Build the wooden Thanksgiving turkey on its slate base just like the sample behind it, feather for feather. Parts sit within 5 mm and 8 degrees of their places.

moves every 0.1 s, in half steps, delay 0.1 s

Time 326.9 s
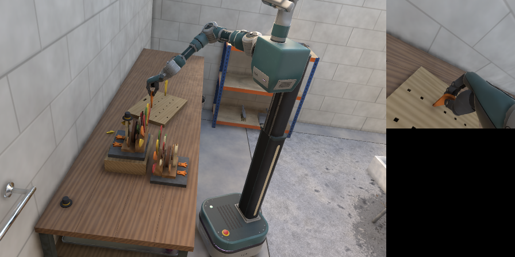C533 R465708662496600501407496538001t515537624i525552626m506554625r490540558l478541553e545615695

R506412491498500501500
R514410473495498503500r500501499l500501499
R524430440490496506500
R534454414485494508500
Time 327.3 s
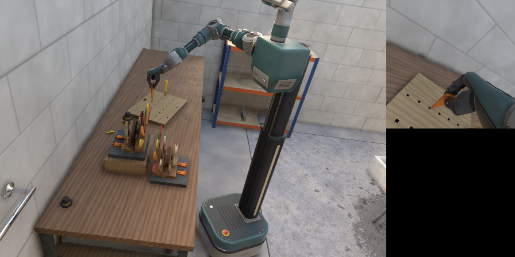C533 R465693660495600499407496537001t515537624i525552626m506554625r490541557l478542551e550610699

R539472401481494509500r499502499
R540482399478494511500
R540488397475494514500
R540490399473492516500
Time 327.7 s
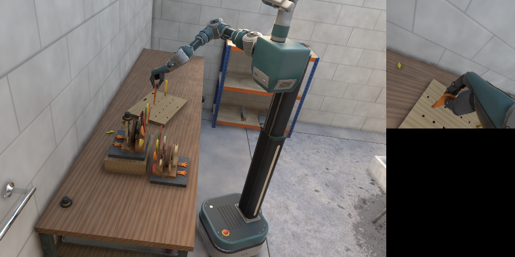C533 R472686641489599487406494534001t515537624i525552626m506554625r490543556l478542551e551610699

R542496399471490515500
R540498399469490514500e480508488
R540500397469492514500e476518483
R538498398469492514500e471522478
